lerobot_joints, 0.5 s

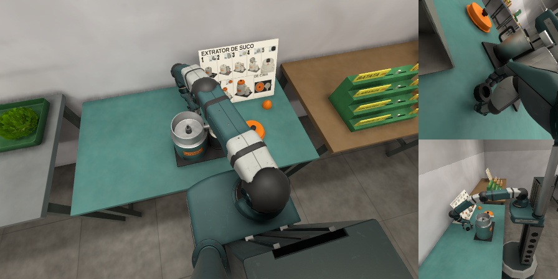R joints -11 84 40 94 166, 591 101 20, -6 13 -99, -92 -38 1, 57, tips 16 11 124, 21 83 125, 5 83 126. Torso joints 676. Base. Head -14 63. Camera 2 158 848, 44 -11 -89, -25 -97 0
{"j1.pos": -11.5, "j2.pos": 84.2, "j3.pos": 40.0, "j4.pos": 93.9, "j5.pos": 166.3, "grip.pos": 60, "thumb_x.pos": 15.6, "thumb_y.pos": 11.1, "thumb_z.pos": 124.1, "index_x.pos": 20.8, "index_y.pos": 83.4, "index_z.pos": 125.3, "middle_x.pos": 4.6, "middle_y.pos": 83.3, "middle_z.pos": 125.5, "t1.pos": 676.5, "forward.pos": 0.0, "left.pos": 0.0, "turn_left.pos": 0.0, "pan.pos": -14.2, "tilt.pos": 62.9}

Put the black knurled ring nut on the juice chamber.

{"j1.pos": -11.5, "j2.pos": 84.6, "j3.pos": 39.8, "j4.pos": 93.6, "j5.pos": 166.3, "grip.pos": 43, "thumb_x.pos": 14.6, "thumb_y.pos": 18.5, "thumb_z.pos": 124.2, "index_x.pos": 20.7, "index_y.pos": 73.9, "index_z.pos": 125.3, "middle_x.pos": 4.4, "middle_y.pos": 73.8, "middle_z.pos": 125.6, "t1.pos": 676.4, "forward.pos": 0.1, "left.pos": 0.0, "turn_left.pos": 0.0, "pan.pos": -14.2, "tilt.pos": 62.9}
